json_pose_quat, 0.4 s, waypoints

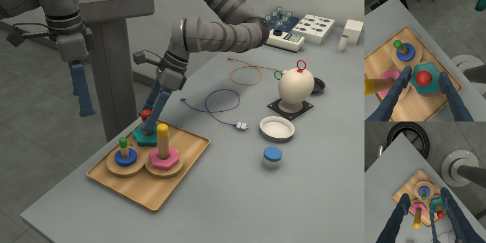R 494 -116 1025, 0 0 -100, -100 -8 0, 69. L 440 31 885, 8 -49 -87, -98 14 -16, 62. Camera 1113 -101 1440, -73 25 -64, 33 94 0
{"right": {"position": [0.494, -0.116, 1.025], "rotation": [0.000, -0.736, 0.677, 0.001], "gripper": 0.069}, "left": {"position": [0.440, 0.031, 0.885], "rotation": [0.133, 0.619, -0.742, 0.221], "gripper": 0.062}}

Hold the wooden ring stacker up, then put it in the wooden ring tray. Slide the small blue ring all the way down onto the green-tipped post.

{"left": {"position": [0.430, 0.065, 0.983], "rotation": [0.132, 0.618, -0.742, 0.221]}}
